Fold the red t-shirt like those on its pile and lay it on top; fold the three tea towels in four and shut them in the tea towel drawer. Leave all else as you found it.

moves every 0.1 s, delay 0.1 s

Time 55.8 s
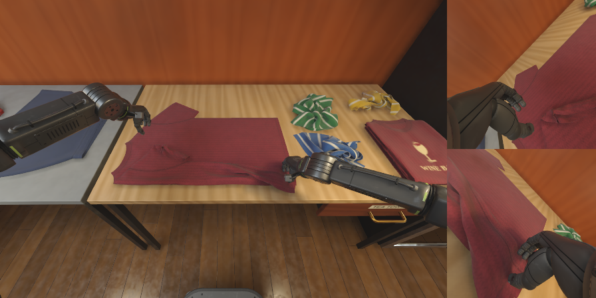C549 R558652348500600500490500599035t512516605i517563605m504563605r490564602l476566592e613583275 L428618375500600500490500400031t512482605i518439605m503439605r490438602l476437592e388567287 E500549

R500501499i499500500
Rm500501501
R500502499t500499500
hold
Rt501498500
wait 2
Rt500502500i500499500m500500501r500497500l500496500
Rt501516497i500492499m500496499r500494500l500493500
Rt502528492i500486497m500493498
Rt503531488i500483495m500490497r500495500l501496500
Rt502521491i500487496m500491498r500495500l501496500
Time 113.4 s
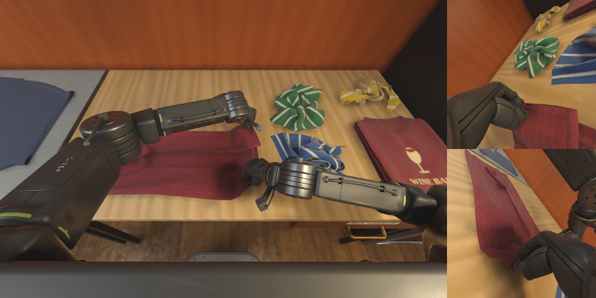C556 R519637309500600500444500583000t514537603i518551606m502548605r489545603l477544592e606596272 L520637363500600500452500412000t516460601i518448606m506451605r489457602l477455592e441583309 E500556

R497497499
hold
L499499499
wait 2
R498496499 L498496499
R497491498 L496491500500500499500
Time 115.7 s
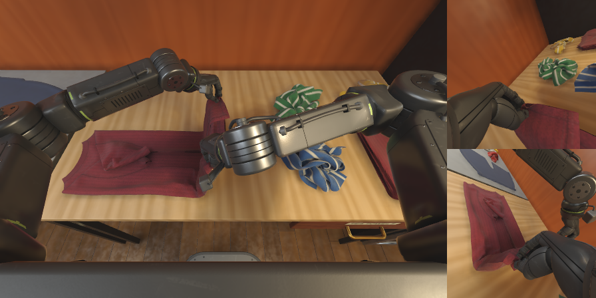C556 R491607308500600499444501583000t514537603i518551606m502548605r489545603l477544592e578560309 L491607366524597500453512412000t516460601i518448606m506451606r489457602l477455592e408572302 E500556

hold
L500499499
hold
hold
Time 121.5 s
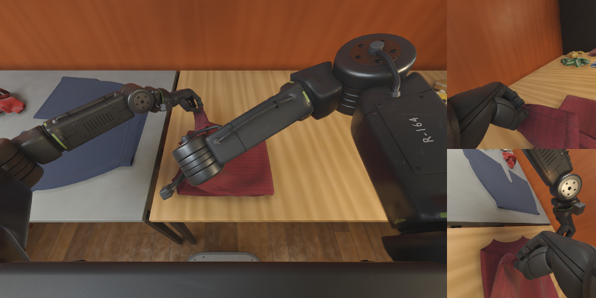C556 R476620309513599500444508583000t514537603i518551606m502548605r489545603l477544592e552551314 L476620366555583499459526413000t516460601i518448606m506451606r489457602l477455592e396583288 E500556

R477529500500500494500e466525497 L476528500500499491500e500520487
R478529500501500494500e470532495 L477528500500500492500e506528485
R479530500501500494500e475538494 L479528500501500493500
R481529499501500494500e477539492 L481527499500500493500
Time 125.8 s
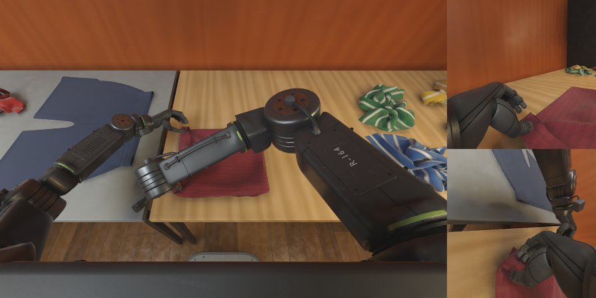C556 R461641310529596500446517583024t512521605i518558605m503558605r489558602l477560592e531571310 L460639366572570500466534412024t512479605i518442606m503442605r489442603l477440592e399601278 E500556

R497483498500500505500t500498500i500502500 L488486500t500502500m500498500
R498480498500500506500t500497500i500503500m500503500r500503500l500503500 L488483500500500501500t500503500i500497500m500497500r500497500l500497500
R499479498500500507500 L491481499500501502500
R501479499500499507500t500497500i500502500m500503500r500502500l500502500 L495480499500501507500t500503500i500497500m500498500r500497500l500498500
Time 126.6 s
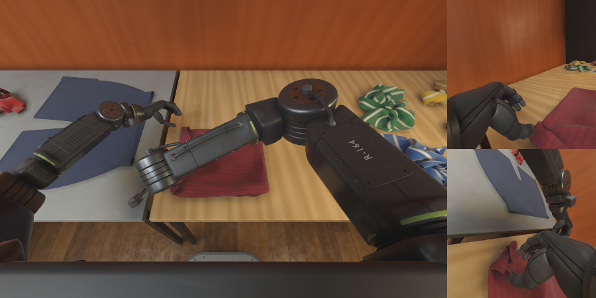C556 R461630309518598500443510582034t512516604i518562605m503563606r489563602l476565592e538567312 L456630367564577499461531413034t512484605i518437606m503437605r490437603l477435592e393592279 E500556

R520481502500497505500e525473506 L506478501501503521500
R524481502500497505500t500498500i500502500m500502500r500502500e528467505 L508479501501502521500t500502500i500498500m500498500l500498500e498468517
R528482503500497505500l501501500e531465503 L509479500502502521500e501478513
R532483503499498505500t500498500i500502500m500502500r500502500l501502500e537469501 L511479501502502522500t500502500i500498500m500498500r500498500l500498500e505474518
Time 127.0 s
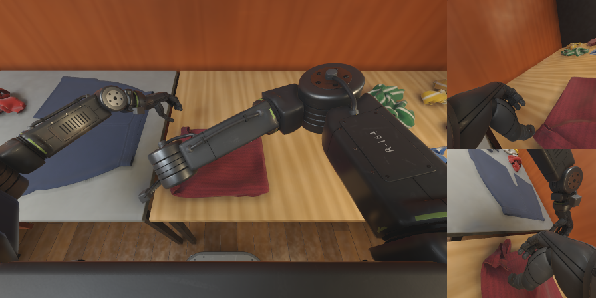C556 R466624310512599501441506580037t513514604i518565605m503564606r489565602l476567592e545560314 L456624367544590498453522415038t512486605i518436606m503435605r490435603l477433592e391582283 E500556

R536484504499498505500e543476499 L513480501501503522500e509477520
R538485504499498505500t500498500m500502500e547485496 L516481502501503521500t500502500i500499500
R540486505500497505500i500501500r500501500l500501500e550489493 L518482502501503520500
R538489504500498504500r500501500e549491492 L517484502501502518500i500499500m500499500r500499500l500499500
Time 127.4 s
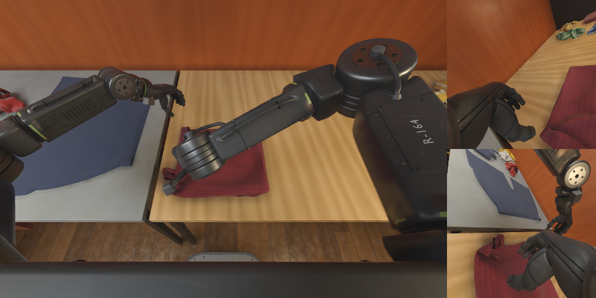C556 R476619312506600501438503579041t513512604i518566605m503566606r489567602l477569592e558551314 L459618368522598499446511416041t512488605i518434606m503433605r490433603l477431592e393575289 E500556

R533491503500498504500t500499500 L516486501501502515500
R526493502 L513490500501501512500
R519495502 L510493500501501508500
R512497501499499501500 L507495500501500505500
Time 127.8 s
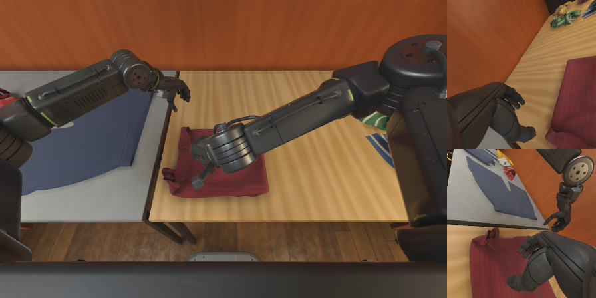C556 R486616313501600501436500577043t512511604i518567605m503567606r489567602l477569592e572549311 L463614369505600499444502417043t512488605i518433606m503433605r490432603l477430592e397570295 E500556

hold
hold
R501499499500500500500
hold
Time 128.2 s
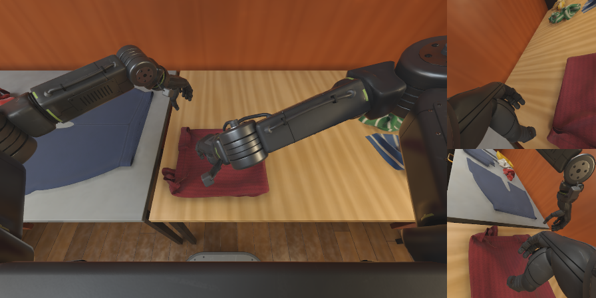C556 R489615313500600500436500577043t512511604i518567605m503567606r489568602l477569592e576549310 L465613369500600500444500417043t512488605i518433606m503433605r490432602l477430592e399570296 E500556

hold
B500501496
B500504484
B500509467
B501513452
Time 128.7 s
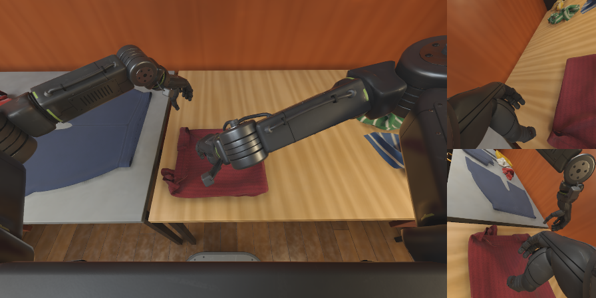C556 R489615313500600500436500577043t512511604i518567605m503567606r489568602l477569592e576549310 L465613369500600500444500417043t512488605i518433606m503433605r490432602l477430592e399569296 E500556

B501515441
B501516435
B501517435
B501516440
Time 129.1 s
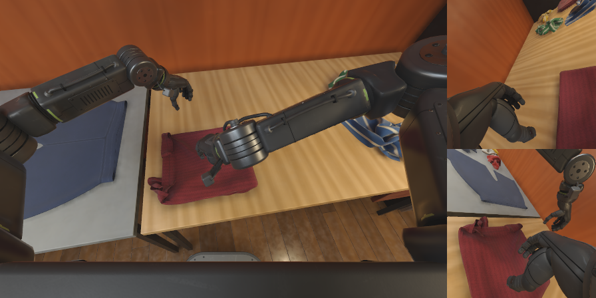C556 R489615313500600500436500577043t512511604i518567605m503567606r489568602l477569592e576549310 L465613369500600500443500417043t512488605i518433606m503433605r490432602l477430592e399569296 E500556

B500513449
B500509463
B500505480
hold
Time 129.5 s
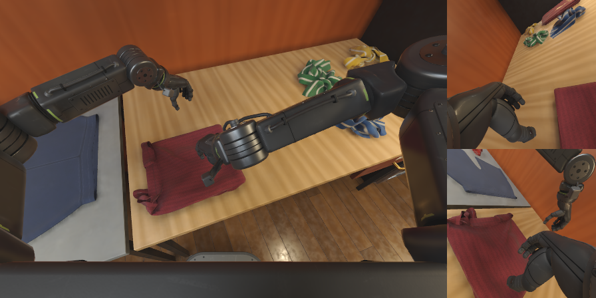C556 R490615313500600500436500577043t512511604i518567605m503567606r489568602l477569592e576549310 L465613369500600500443500417043t512488605i518433606m503433605r490432602l477430592e399569296 E500556

hold
hold
hold
R501499500500501500500 L501499499
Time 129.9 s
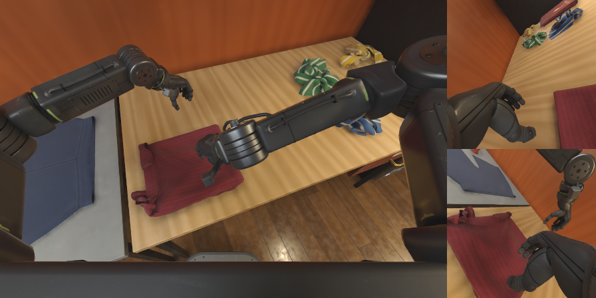C556 R489615313500600500436500577043t512511604i518567605m503567606r489568602l477569592e576549310 L465613369500600500444500417043t512488605i518433606m503433605r490432602l477430592e399569296 E500556

R502500500500503500500i500501500r500501500l500501500 L502499499500501500500t500501500i500499500r500499500
R504500502500505500500 L504500499500502500500
R507500503500508500500t500499500m500501500 L506500499500503500500m500499500l500499500
R509500505500512500500 L509501499500505500500
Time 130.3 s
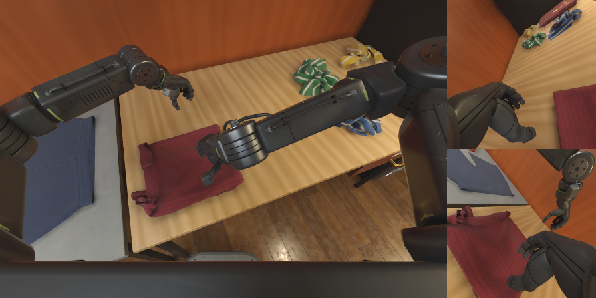C556 R490615314500600500438500579043t512511604i518568605m503567606r489568602l477570592e576549310 L465613369500600500443500418044t512489605i518432606m503433605r490432602l477430592e399570297 E500556

R511501506500515500500i500501500r500501500 L511502499500506500500t501501500i500499500
R513503507501518500500e499497501 L513504499500507500500
R514504507501521500500t500499500m500501500l500501500e493490501 L514507499500507500500m500499500r500499500
R514506507501522500500e489488502 L515509499500508500500t500501500
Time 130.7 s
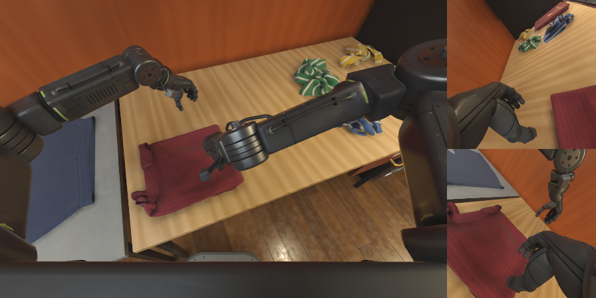C556 R493616316500600500452500588045t512510604i518568605m503568606r489569602l477570592e576550310 L469614369500600500437500422045t513490605i518432606m503432605r490432602l477429592e401570298 E500556

R514507506500523500500i500501500r500501500e486488502 L516511498500508500500i500499500r500499500l500499500
R513508506500523500500e485486503 L517511498501509500500
R513509506500523500500t500499500m500501500e484487503 L517513497501509500500t500501500m500499500r500499500
R513511505500523500500e482488503 L516514497501509500500
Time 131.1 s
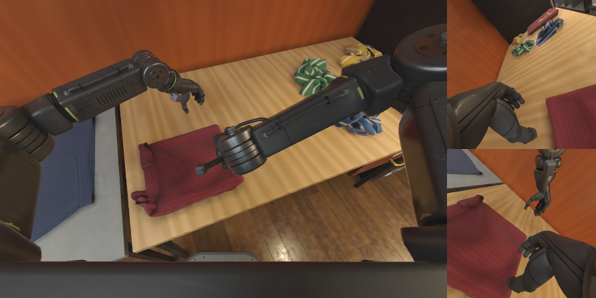C556 R498618318500600500476500597046t512510605i518569605m503569606r489570602l477571592e573546310 L474617369500600500430500428047t513490605i518431606m503431605r490431602l476428592e404572300 E500556

R512512504500524500500t500499500i500501500r500501500l500501500e479489503 L516515497500509500500t500501500i500499500r500499500l500499500
R512512504501524500500e478491503 L516516497500508500500
R511513503501523500500t500499500m500501500e477492503 L517517496500508500500t500501500m500499500r500499500
R510513503501523499500e477494503 L517518496500508500500
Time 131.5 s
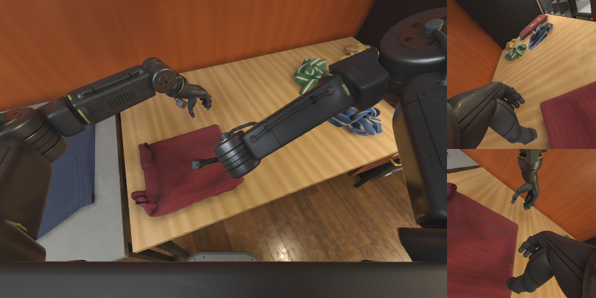C556 R501622320500600500502500600048t512509605i518570605m503570606r489570602l477572592e567542311 L479622368500600500424500435048t513491605i518430606m503430605r490430602l476427592e408574301 E500556

R510515502500523499500e477495503 L517518496500509500500
R509517502500522500500e475498502 L516520496500508500500
R508520501500520500500e476501502 L516521496500508500500
R507523500500518500500e480506503 L515523495501507500500
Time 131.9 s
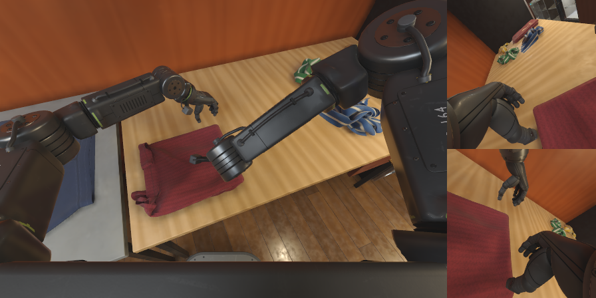C556 R504627321500600500527500596049t512508605i518570605m503570606r489571602l477572592e559541312 L484629367500600500418500443049t513492605i518430606m503429605r489429602l476427592e412577302 E500556

R507524498500515500500e482510503 L514522495501506500500
R506522497500513500500e483511502 L513521495501505500500
R505519497500510500500e488510502 L510517496500504500500
R503514497500508500500 L508513497500503500500
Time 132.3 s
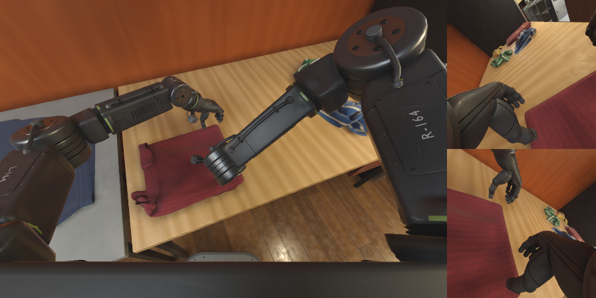C556 R506635321500600500543500590049t512508605i518570605m503570606r489571602l477572592e553543313 L488636366500600500414500448049t513492605i518430606m503429605r489429602l476427592e416581303 E500556

R502509498 L505508498500502500500
L503505498
R501502499
hold
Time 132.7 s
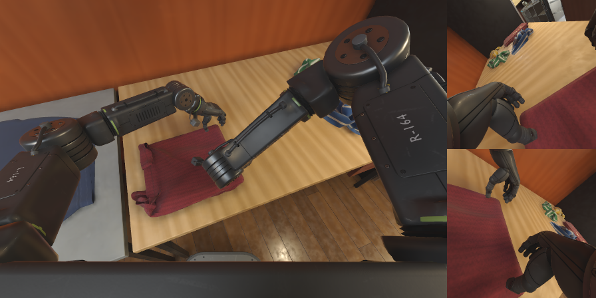C556 R507638321500600500548500588049t512508605i518570605m503570606r489571602l477572592e551546313 L490639366500600500413500450049t513492605i518430606m503429605r489429602l476427592e418583303 E500556

hold
R501503499 L501502499
R501507499 L501506499
R502513498 L501511499
R502517498 L500515499
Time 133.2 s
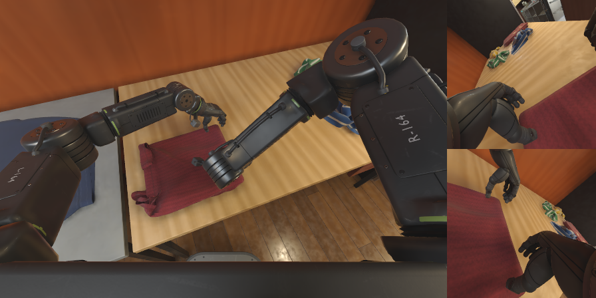C556 R507639321500600500548500588049t512508605i518570605m503570606r489571602l477572592e551547314 L490640366500600500413500450049t513492605i518430606m503429605r489429602l476427592e418584303 E500556

R503520497e495514501 L500518499
R503520497 L500519499
R502518498 L500516499
R502514498 L501513498
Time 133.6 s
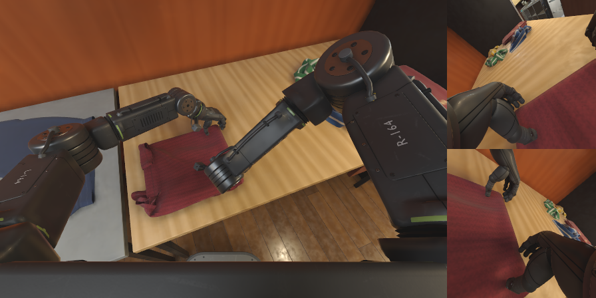C556 R508645320500600500548500588049t512508605i518570605m503570606r489571602l477572592e550551314 L490645366500600500413500450049t513492605i518430606m503429605r489429602l476427592e420586303 E500556

R501509499 L501508498
R501505499
L500502499
Rt500499500
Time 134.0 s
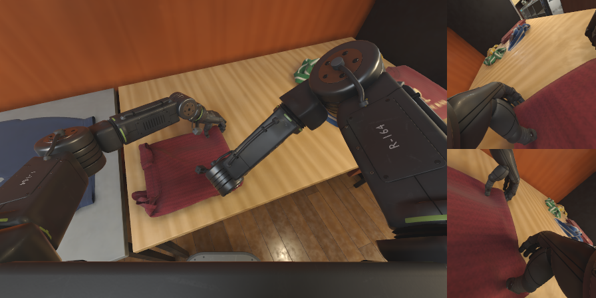C556 R508649320500600500548500588049t512508604i518570605m503570606r489571602l477572592e549553314 L490649366500600500413500450049t512492605i518430606m503429605r489429602l476427592e421588302 E500556

Ri499501500
Lt501501500
hold
R501502499501501499500
L500502499
hold
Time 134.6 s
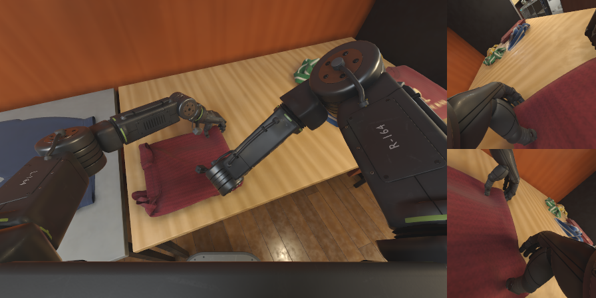C556 R508649320500600500548501588050t513508604i517571605m503570606r489571602l477572592e549554314 L490649366500600500413500450050t512492604i518430606m503429605r489429602l476427592e421588303 E500556

Rt500499500 L500503499t502501500
hold
hold
Rt500499501 L500503499
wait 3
Rt500498500i500499500m500499500r500499500 Lt502499501m500501500l501499500
Rt500499500r500496500l500496500 Lt501495500i500502500r500505500l501505500
Rt501518498i500490500m501494499r500494500l500494500 Lt501482498i499508499m500505499r500506500l500506500
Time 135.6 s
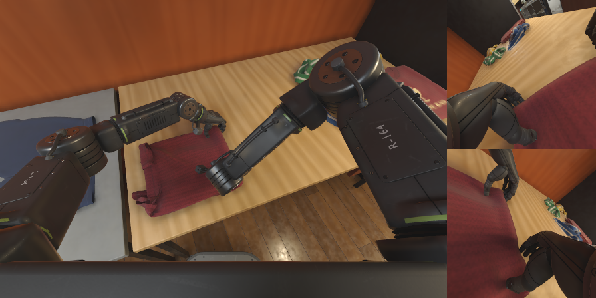C556 R508649321500600500549500587050t513508605i517571605m503570606r489571602l477572592e549554314 L490649366500600500413500451050t512492604i518430606m503430605r489429602l477427592e421588303 E500556

Rt503535491i500481498m501490498 Lt501494500i500503500m500502500r500504500l500503499
Rt504544484i500476495m500487497r500495500l500496500 Lt502482498i500508499m500506499r500504500l500504499
Ri500479494m500486497r500492500l500492500 L501504500t503473494i500513498m501509499r500505500l500505500
Rt501512495i500486496r500489500l500489500 Lt502476494r500505500l500506500
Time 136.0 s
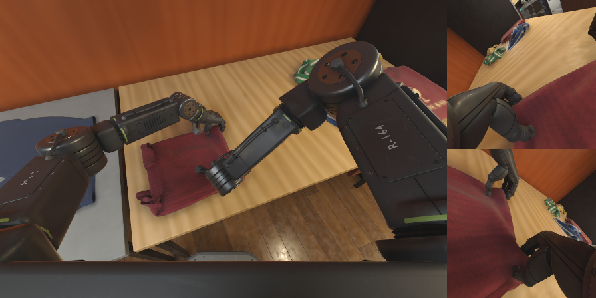C556 R508649321500600500549500587010t515535599i517556604m504560604r489564602l477566592e549554315 L490649366500600500413500450039t512486604i518436605m503433605r490435603l477433592e421588303 E500556

Rt500501501i500490498m500494500r500490500l500490500 L501503499t501487497i500507499m500506500r500507500l500506500
R500502499t499495503i500493499m500496501r500493500l500493500 Lt500498500m500504500r500507500l500507500
R500502499t498494503i499494499r500495500l500495500 Lt500503502i500502500r500506500l500506500
Rt498493503i499495499r500496500 L500502499t499504502m500502500r500505499
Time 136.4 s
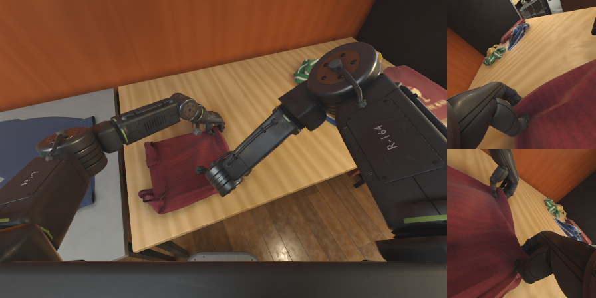C556 R508649321500600500549500587005t515537599i518555605m503555604r489553602l477554592e549554314 L490650366500600500413500451013t514469601i518444604m504442604r489442603l477441592e421588303 E500556

Rt498492503i500497500 L499503499t499505502i500501500l500503500
Rt498492503m500499500l500499500 Lt499505502
Rt498492503i500498500 L499504499t499506502i500500501r500502500
R500503499t498492503r501498500 Ll500501500
Rt498492503i500499500m500501501r501500500l500501500 Lt499507502i500499500r500501500l500499500
Rt498488503i500503500m500505501r500506500l500507500 Lt499510502i500497500m500497501r500496500l500495500
R500502498t498484503i500507500m500509500r500508499l500508500 Lt499513502i500494500m500495501r500491500l500490500
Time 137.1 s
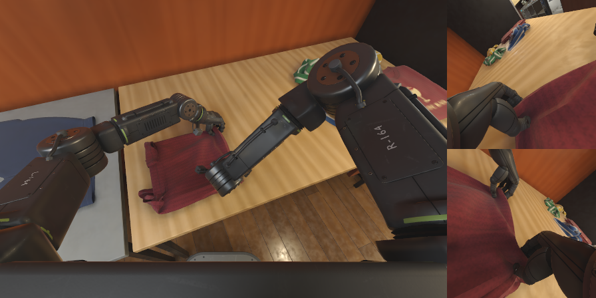C556 R508649321500600501549499587009t514532602i517555605m503553605r490550603l476551592e548554314 L490649366500600500413500450015t513471602i518443605m504443605r489447602l477446592e421588303 E500556

Rt499484503i500508500m500509500r500512499l500512500 Lt499513502m500495500r500491500l500490500
Rt499482503i500506500 Lt499515502r500494500
Rt499482502 Lt500516502m500498500
Rt499482502i500501500 Lt500517502i500499500
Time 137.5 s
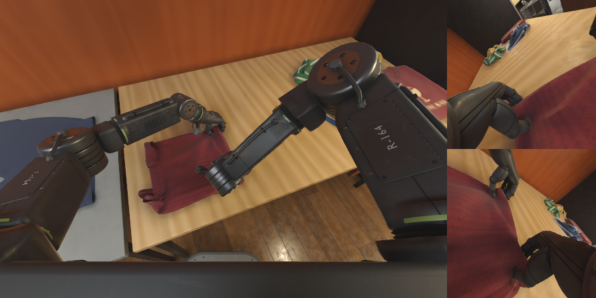C556 R508649321500600500549500587024t513525603i518563606m503563605r490562602l476563592e548554314 L490649366500600500413500450025t513475603i518438605m504438605r489438602l477435592e421588303 E500556

Rt499483501 Lt500517502
Rt499484501i500499500 L498504498t500516502
R500503499t499489501m500499500l501501499 Lt500512502i500501500m500501500r500501500
Rt500505500i500495499m500498499r500494500l501496499 L498504498t500499501i500503500r500505500l500505500
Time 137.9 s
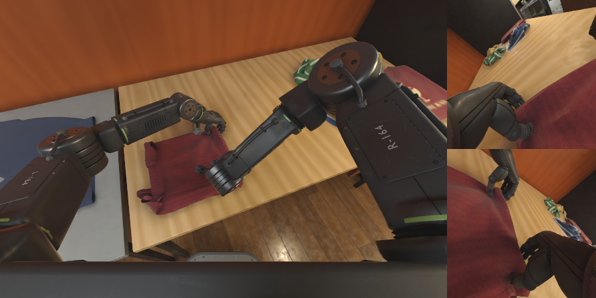C556 R508649321500600500549500587035t512516604i518564606m503563605r490563602l476565592e549554315 L490649367500600500413500450034t513483604i518437605m504437605r489437602l477435592e421588303 E500556

R500502499t502524494i500487497m500493498l500494500 Lt501481496i499510498m500505499r500506500l500506500
Rt504538485i500480494m500489497 L498504499t500495499i500503499m500502499r500502500l500503500
Rt505537483i499481494m500489497r500497500l500496500 Lt502481495i500509498m500506499r500504500l500505500
R501502500t503524488i499485495m500490498r500495500l500495500 Lt503471488i500515496m500510498r500504500
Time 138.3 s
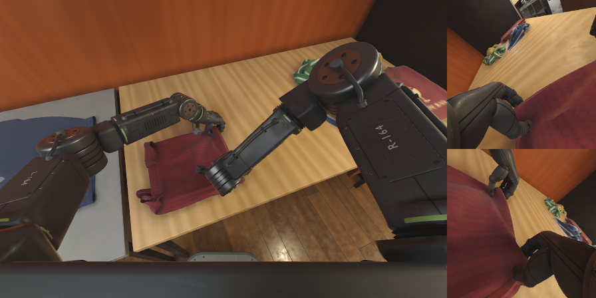C556 R508649321500600500549500587008t514534600i518553603m503557604r490558602l477560592e549554315 L490649366500600500413500450022t513476603i517444604m504440605r489442602l477440592e421588303 E500556

Rt502514494i499487496m500494499r500494500l500495500 Lt504466483i499519494m500511497l500504500
R501502499t501507498i500490498m501495500r500494500l500495500 Lt503477489i499514495m500508498r500505500l500504500
Rt500502500i500493499m501496500r500495500l500496500 L500502499t502488495i499512497m500506499r500505500l500505500
Rt500499501i500494499m500497500l500496500 Lt501495499i500508499m500504500r500505500l500505500
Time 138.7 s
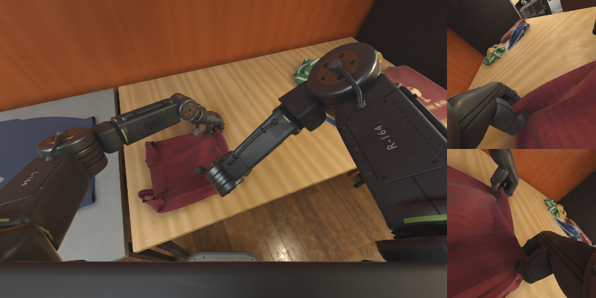C556 R508649321500600500548500587003t514538600i517553604m503554604r490553602l477554592e549554314 L490650366500600500413500451004t513464600i517447604m503446604r489446603l477444592e421588302 E500556

Rt499497502i500495499r500497500 L500503499t501498500i500507499m500503500r500504499l500504500
R501503499t499496502i500496499r500497500 Lt500500501i500505499r500504499l500503500
Rt499494503i500497500m500499500 L499504499t500502501i500504499r500504499
Ri500498500r500499500 Lt500502502m500501500r500502500
Rt499491503i500499500m500501500r500503499l500504500 Lt500506502i500501500m500499500r500498500l500496500
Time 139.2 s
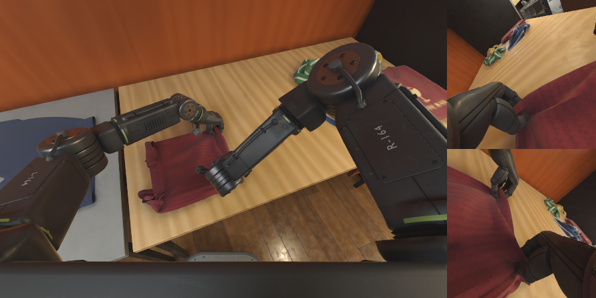C556 R508649321500600501548499587005t514535601i517553605m503553605r489549603l476550592e549554314 L490650366500600500413500451006t513466601i517448605m503448605r489451602l477451592e421589303 E500556

R500503498t499489503i500502500m500503500r500506499l500507500 Lt499510502i500497500m500497500r501494500l500493500
Rt499488503r500506499l500507500 Lt499511502i500497500m500497500r501494499l500493500
R500502498t498487503i500502500 Lt499512503i500497500r501495499l500495500
Ri500499500m501500500r500500501l500499500 Lt499512503i500499500r500501500l501500500
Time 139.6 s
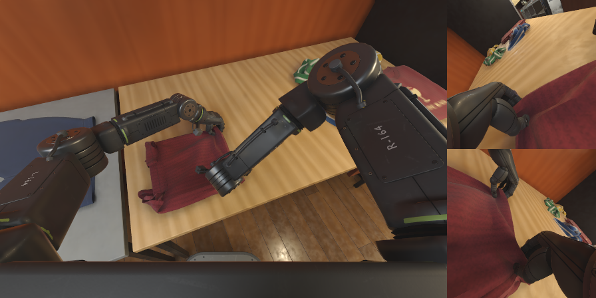C556 R508649321500600501549499587010t514533602i517556606m503555605r489555602l476557592e549554314 L490650366500600500413500450011t513468601i517445605m503445605r490445602l477444592e421589303 E500556

Rt499496502i500497499m500499500r500495500l501495500 Lt500502501i500504499m500502499r500505500l500504500
R500503499t500507499i500492498m500496499r500494500l501494500 Lt502485495i500513496m500506498r500506500l500505500
Rt501516494i500487496m500494498 Lt504472485i499520492m500510496
Rt502519491i499486495m500494497l500498500 Lt505470481i499520491m500510496
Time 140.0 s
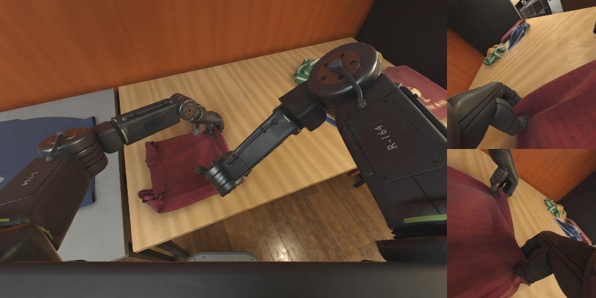C556 R508649321500600500548500587007t513533602i518553605m503553605r489551602l477552592e549554315 L490650366500600500413500450006t513466601i518449604m503447604r490448602l477447592e421589303 E500556

R501502500t504528482i499480491m501491496r500498500l500498500 Lt505471481m501510496r500502500l500502500
Rt505529482i499479491m501491496 Li499520491r500502500
R501502500t505529481i499478490m501490496r500498500 Lt504471481i497521491m501510496r500503500l500502500
Rt505529480r500498500 Lt504470481m500511496r500504500l500502500
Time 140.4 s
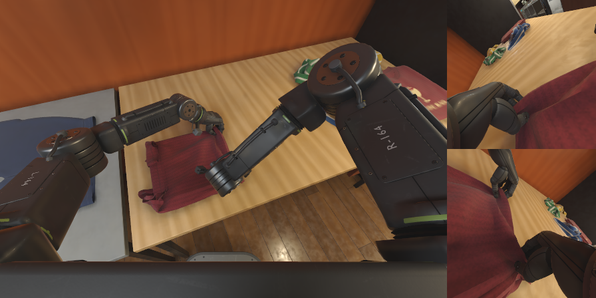C556 R508649321500600500548500587002t514537601i518552605m504552604r489550602l477550592e549554314 L490650366500600500413500450003t515464601i522449604m504448604r490449603l477449592e421589303 E500556

Rt505530480i499477490m500489496r500497500l500499500
R501503499 Li501523490m500512496l500502500
Ri498476489m500488495l500499500 Lt506470480r500503499
Rt505531479r501497499l500498500 Li502524490m500512495
Ri498475489m500488495 Ll500501500
